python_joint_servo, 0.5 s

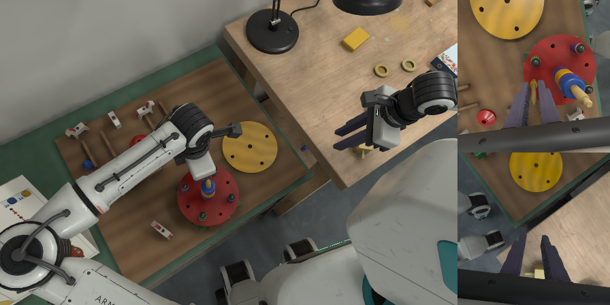R joints 115 61 -105 131 102 -73 8, 368 -173 153, 13 23 -97, 87 -50 0, 28. L joints 104 47 -102 114 98 -85 -19, 409 192 107, 0 0 -100, -99 -10 0, 17. Torso joints 338. Base. Camera 177 234 871, 31 -17 -94, -31 -95 7
right.servo_j([2.010, 1.059, -1.830, 2.279, 1.778, -1.271, 0.145])
right.gripper.move(0.028)
left.servo_j([1.810, 0.826, -1.780, 1.997, 1.707, -1.479, -0.323])
left.gripper.move(0.017)
torso.move(0.338)
base.move(0.000, 0.000, 0.000)

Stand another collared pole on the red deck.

right.servo_j([2.009, 1.056, -1.831, 2.278, 1.777, -1.270, 0.147])
left.servo_j([1.942, 0.895, -1.698, 1.911, 1.844, -1.648, -0.458])
left.gripper.move(0.026)
